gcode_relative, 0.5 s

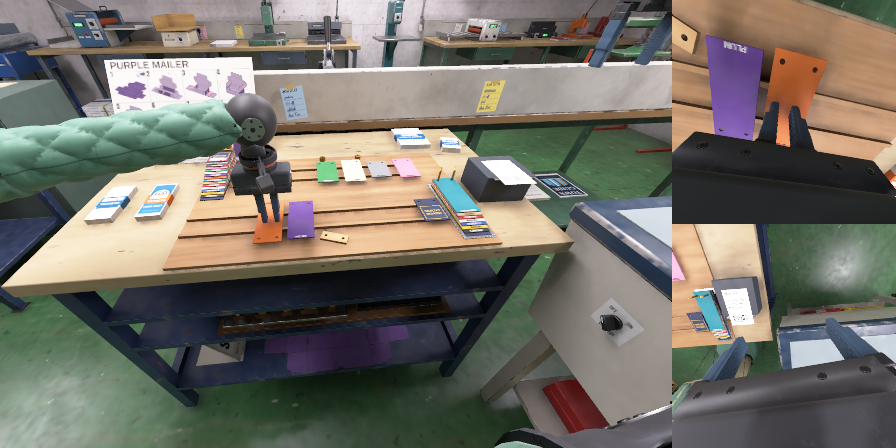R 598 -719 308, 0 0 -100, 0 -100 0, 110. L 622 8 31, 0 0 -100, 14 99 0, 16. Camera 141 -25 400, 74 -18 -65, -24 -97 0

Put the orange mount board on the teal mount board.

T1 G91 G1 X0.0 Y0.1 Z0.0
T2 G91 G1 X0.4 Y7.6 Z-0.1
